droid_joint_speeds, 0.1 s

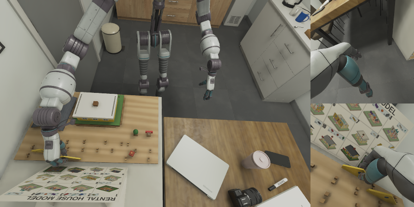R joints 27 42 -3 71 40 -49 2, 720 -640 802, 8 -1 -100, 98 -20 8, 0, tips 22 47 153, 33 68 154, 10 68 154. L joints -25 28 6 109 29 -46 6, 304 390 620, -14 -9 -99, -99 -3 15, 119, tips 22 14 152, 30 -130 154, 6 -130 154. Torso joints 556. Base. Camera 964 -267 1661, -49 17 -85, 20 98 8

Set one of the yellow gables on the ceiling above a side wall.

[-0.21, 0.21, 0.01, 0.46, 0.38, -0.19, -0.27, 1.00, 0.000, 0.000, 0.000, 0.000, 0.000, 0.000, 0.000, 0.000, 0.000, 0.00, 0.00, 0.00, 0.00, 0.00, 0.00, 0.00, 0.00, 0.000, 0.000, 0.000, 0.000, 0.000, 0.000, 0.000, 0.000, 0.000, 0.000, 0.000, 0.000, 0.00]
